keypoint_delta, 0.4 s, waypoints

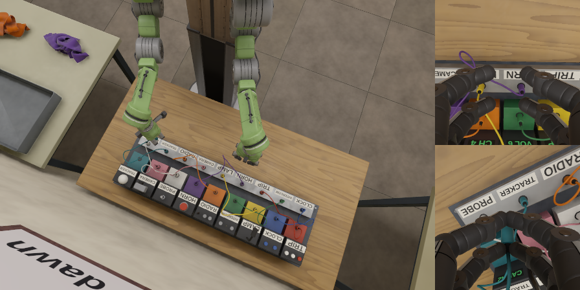R -269 1035 303, 0 100 0, 67 0 -74, 0, tips 18 -5 145, 18 4 145, -18 9 147, -18 -9 146. L 118 1025 212, 0 100 0, 91 0 -40, 24, tips 18 20 147, 18 -20 147, -18 -20 147, -18 20 147. Base. Camera 1237, 0 97 25, 100 0 0

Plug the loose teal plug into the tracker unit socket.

R444522486465494450470494457t500524485i500466474m500461473r500538474 L500500500504500498496500502t500500500i500501500m500500500r500501500
